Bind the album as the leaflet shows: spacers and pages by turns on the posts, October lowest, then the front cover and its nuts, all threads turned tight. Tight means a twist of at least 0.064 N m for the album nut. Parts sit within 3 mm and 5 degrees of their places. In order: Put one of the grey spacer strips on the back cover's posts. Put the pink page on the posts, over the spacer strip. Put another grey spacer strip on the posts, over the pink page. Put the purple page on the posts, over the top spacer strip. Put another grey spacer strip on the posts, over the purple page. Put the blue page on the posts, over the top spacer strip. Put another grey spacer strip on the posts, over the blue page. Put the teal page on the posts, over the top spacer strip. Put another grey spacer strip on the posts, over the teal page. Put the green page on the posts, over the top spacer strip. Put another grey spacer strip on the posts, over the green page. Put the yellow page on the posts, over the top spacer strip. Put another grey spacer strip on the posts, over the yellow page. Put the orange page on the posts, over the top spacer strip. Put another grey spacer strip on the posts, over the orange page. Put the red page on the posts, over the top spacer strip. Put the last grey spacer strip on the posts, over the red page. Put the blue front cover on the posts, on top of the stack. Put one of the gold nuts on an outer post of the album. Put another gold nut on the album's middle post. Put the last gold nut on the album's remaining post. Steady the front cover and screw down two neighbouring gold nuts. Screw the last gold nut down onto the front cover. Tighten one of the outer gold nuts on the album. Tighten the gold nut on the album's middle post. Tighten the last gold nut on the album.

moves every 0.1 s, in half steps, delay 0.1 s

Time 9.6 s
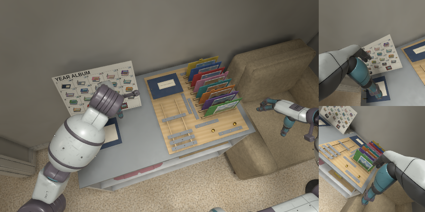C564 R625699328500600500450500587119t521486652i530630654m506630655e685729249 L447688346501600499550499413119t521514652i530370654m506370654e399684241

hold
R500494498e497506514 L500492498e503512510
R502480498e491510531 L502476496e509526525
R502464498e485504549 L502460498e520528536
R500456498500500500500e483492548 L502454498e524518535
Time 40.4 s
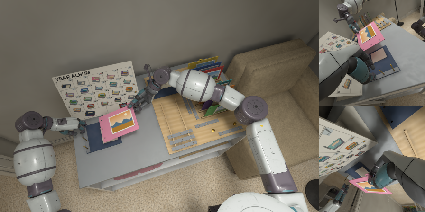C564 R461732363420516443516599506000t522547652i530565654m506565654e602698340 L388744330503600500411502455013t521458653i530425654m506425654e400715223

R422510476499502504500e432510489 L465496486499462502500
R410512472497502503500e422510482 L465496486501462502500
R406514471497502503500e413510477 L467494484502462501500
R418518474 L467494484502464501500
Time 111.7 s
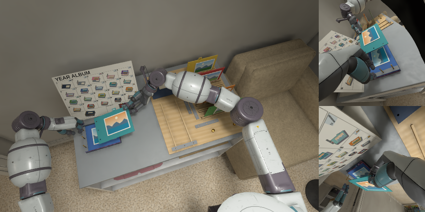C564 R453733360419515443515599504000t522549653i530566655m506568654e598700339 L386743330502600501412503452012t522458653i530426654m506425655e399703221

R406516471491504502500e411518477 L468496487500462500500
R419520477493504502500 L470496487500464500500
R442524483496504501500 L468494487500464500500
R467528491 L468494487500464500500
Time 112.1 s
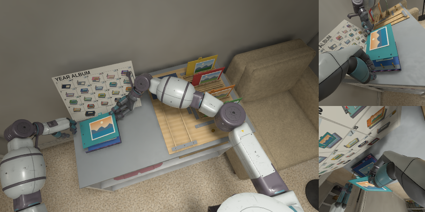C564 R435736355418511444514599499000t522549653i530566655m506568654e580704334 L379743328502600500428502430012t522458653i530426654m506425655e398703213

R488524497 L472494488500466500500
R499516502 L476494489502470501500
R502506501 L481496493501476502500
L485498494499484502500
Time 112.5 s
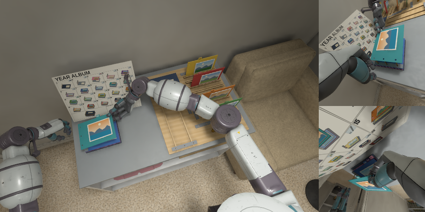C564 R432741354417511445515599498000t522549653i530566655m506568654e576707333 L373741325502600501447502415012t522458653i530426654m506425655e397704205

L490498497500490500500
L494498498500494500500
hold
hold
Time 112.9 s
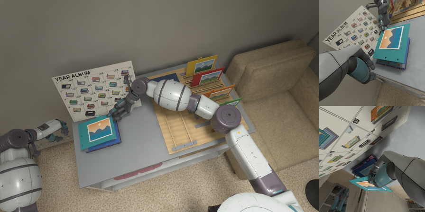C564 R432741354417511445515599498000t522549653i530566655m506568654e576707333 L371741324502600500453501412012t522458653i530426654m506425655e397704203

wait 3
R499504502498500501500
R499510504
R496512505498498499500
R497510503
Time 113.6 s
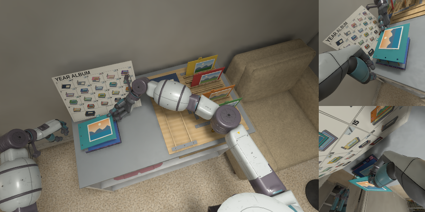C564 R432742355417510445514599497000t522549653i530566655m506568654e576708333 L371741324502600500453501412012t522458653i530426654m506425655e397704203

R498506501
R501504502 L500500500
R502504501
R502506501
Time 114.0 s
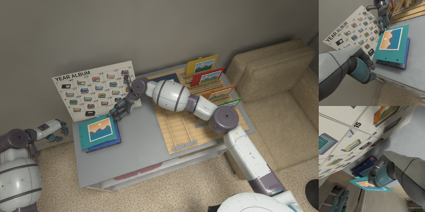C564 R432743355418511444515599497000t522549653i530566655m506568654e574709332 L371741324502600500453501412012t522458653i530426654m506425655e397704203

R500506500
R500506500
hold
hold
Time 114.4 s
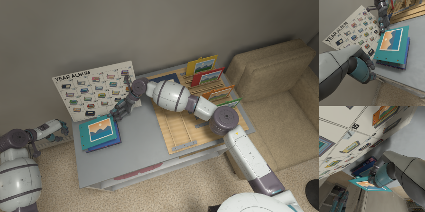C564 R432745355418511444515599497000t522549653i530566655m506568654e574710332 L371741324502600500453501412012t522458653i530426654m506425655e397704203

hold
hold
R498512499501500496500
R498526499502500492500
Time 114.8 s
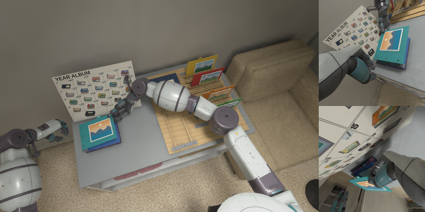C564 R432745355418511444515599497000t522549653i530566655m506568654e574710332 L371741324502600500453501412012t522458653i530426654m506425655e397704203

R497526497503500490500
R498520499502500492500e487490494
Re493490496
R500502500
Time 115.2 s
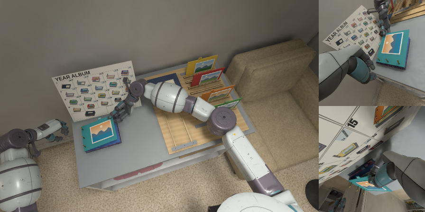C564 R431750355419517444521598499000t521549653i530566655m506568654e572709331 L371741325502600500453501412012t522458653i530426654m506425655e397704203

hold
hold
Rt502518494i500488495m500495498
Rt501506498i500496498m500498499
Rt500500499i500501500m500501500
